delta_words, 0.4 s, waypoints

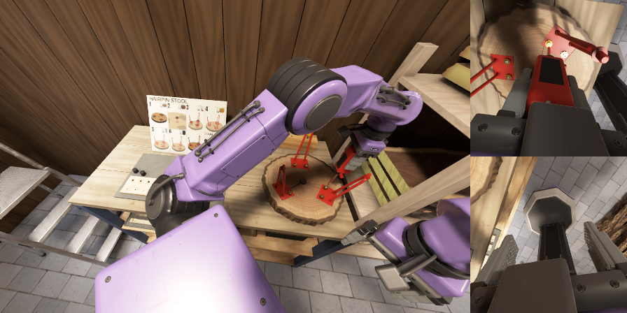R 283 388 47, 0 100 0, 53 0 -85, 94. L 399 426 351, -1 100 0, -20 0 -98, 46. Base. Head 58 49. Camera 665, 0 75 66, 100 0 0

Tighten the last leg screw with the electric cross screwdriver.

R right 0 L down 14 close 10 B500500500
